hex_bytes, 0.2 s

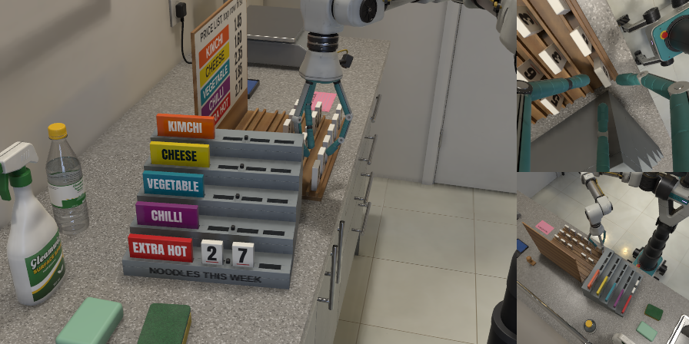R 117 626 1199, -3 99 -14, 26 -13 -96, 41, tips 0 -27 199, 23 13 200, -24 14 200. Base. Camera 728, 0 49 87, 100 0 0

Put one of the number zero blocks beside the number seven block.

80C7F585F800800800C3C800800800800800800800800800800800800
